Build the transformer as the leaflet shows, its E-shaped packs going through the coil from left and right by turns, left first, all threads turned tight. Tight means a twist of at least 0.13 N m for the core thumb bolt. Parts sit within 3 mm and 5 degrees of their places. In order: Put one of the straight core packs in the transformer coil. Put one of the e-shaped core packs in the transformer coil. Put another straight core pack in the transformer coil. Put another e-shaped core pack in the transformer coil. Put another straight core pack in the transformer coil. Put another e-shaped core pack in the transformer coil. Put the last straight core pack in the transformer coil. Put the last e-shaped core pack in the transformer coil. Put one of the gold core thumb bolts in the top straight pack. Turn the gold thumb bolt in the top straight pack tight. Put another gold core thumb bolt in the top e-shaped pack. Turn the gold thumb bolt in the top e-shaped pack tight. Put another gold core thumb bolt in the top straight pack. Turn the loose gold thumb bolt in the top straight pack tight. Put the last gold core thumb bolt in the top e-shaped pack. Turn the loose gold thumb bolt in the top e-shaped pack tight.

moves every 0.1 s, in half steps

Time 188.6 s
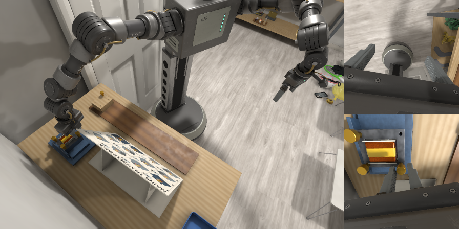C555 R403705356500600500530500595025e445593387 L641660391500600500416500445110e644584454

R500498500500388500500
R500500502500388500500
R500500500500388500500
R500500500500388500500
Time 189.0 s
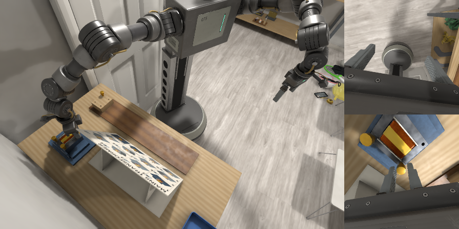C555 R403705356500600500453500588025e450597382 L641660391500600500416500445110e644584454

R500498500500388500500e513520484
R500498502500390498500
R502500500500390498500
R500500502500388500500
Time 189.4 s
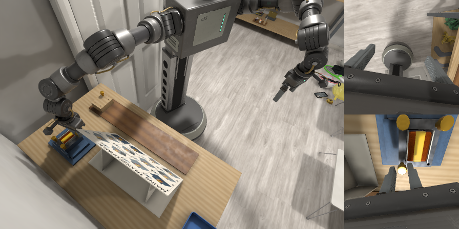C555 R403705356500600500404500527025e453602378 L641660391500600500416500445110e644584454

R500500500500388500500
R500500500500410500474
R502500500500456500500
hold
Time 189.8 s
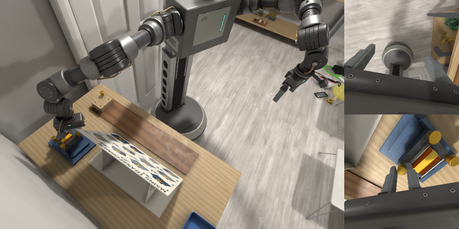C555 R403705356500600500405500469021e456607376 L641660391500600500416500445110e644584454

R504498502500500498500
R502498502500524498500
R502498502500568500500
R502498502500600500500
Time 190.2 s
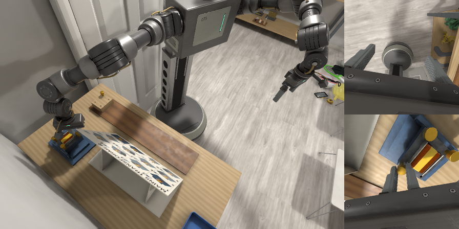C555 R403705356500600500401500487018e455606376 L641660391500600500416500445110e644584454

R502498502498612500500
R502498502498614500500
R502498502500614500500e477466523
R502498502500614498500
